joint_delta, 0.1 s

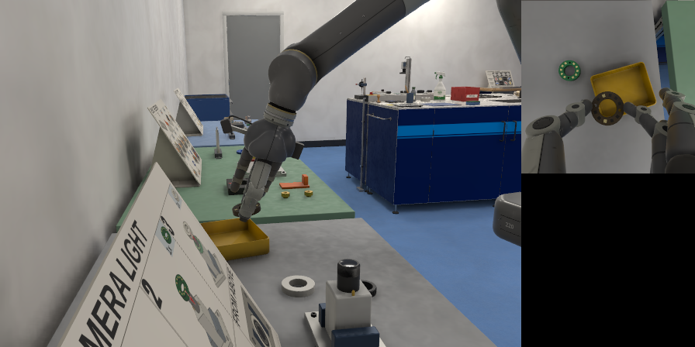R joints 11 21 -15 105 -2 39 69, 625 -248 112, 32 -16 -93, -32 -94 5, 52, tips 0 -40 176, 30 95 177, 0 36 178, -30 105 172. Torso joints 692. Base. Camera 865 568 376, -30 -92 -23, -95 32 -2

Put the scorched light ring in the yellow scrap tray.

R531545496466518493485485t500511498i500501499m500485496r500504497
